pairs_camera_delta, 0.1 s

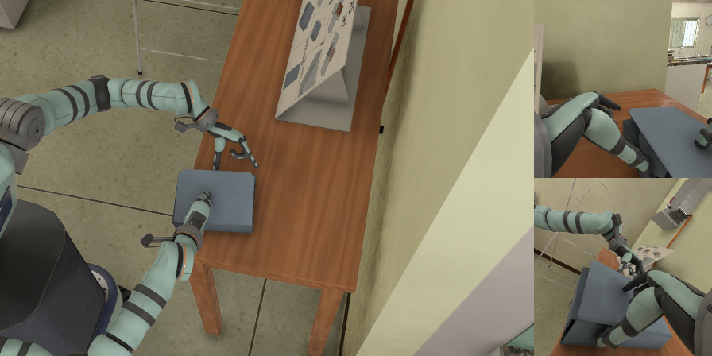R -155 75 1497, -1 -2 100, 48 -88 -1, 55, tips 13 -9 103, 13 80 106, 6 37 62. L -74 -27 1535, 14 95 28, -98 9 18, 61, tips 12 11 103, 13 -89 104, 5 -36 63. Base. Camera 2205, 1 -47 -89

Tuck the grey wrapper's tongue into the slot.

R: position x=+0 y=+1 z=+4 rotation rx=+0.0 ry=-0.1 rz=+0.2 grip=-4 thumb thumb_x=+2 thumb_y=+3 thumb_z=+1 index index_x=+0 index_y=-3 index_z=+1 middle middle_x=+0 middle_y=+0 middle_z=+0 | L: position x=+0 y=+2 z=+0 rotation rx=+0.0 ry=+0.0 rz=-0.1 grip=-1 thumb thumb_x=+2 thumb_y=-1 thumb_z=+1 index index_x=+0 index_y=+0 index_z=+0 middle middle_x=+0 middle_y=+0 middle_z=+0 | base forward=+0 left=+0 turn_left=+0.0
